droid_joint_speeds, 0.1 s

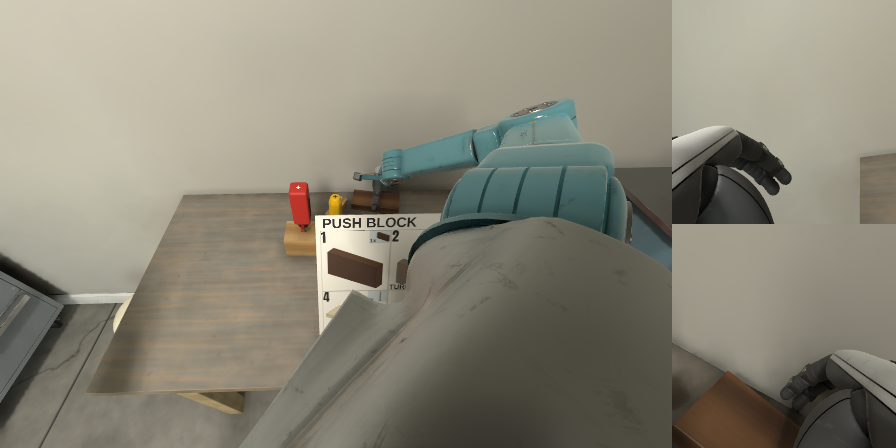R joints -21 79 -11 87 31 -42 101, 342 -647 43, 9 5 -99, 41 -91 0, 86, tips 15 -4 124, 22 97 125, 4 97 125. L joints 75 56 -75 113 54 -35 55, 536 129 300, 18 -48 -86, -90 27 -34, 61, tips 15 -9 124, 21 -85 126, 4 -85 125. Torso joints 376. Base. Head -55 49. Camera 90 -64 629, 37 -54 -76, -82 -57 0

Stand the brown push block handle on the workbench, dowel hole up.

[0.34, -0.35, -0.16, -0.24, -0.16, 0.00, -0.24, 0.11, 0.000, 0.000, 0.000, 0.000, 0.000, 0.000, 0.000, 0.000, 0.000, 0.00, 0.00, 0.00, 0.00, 0.00, 0.00, 0.00, 0.36, 0.000, 0.000, 0.000, 0.000, 0.000, 0.000, 0.000, 0.000, 0.000, 0.000, 0.000, 0.000, 0.00, 0.00, 0.00]
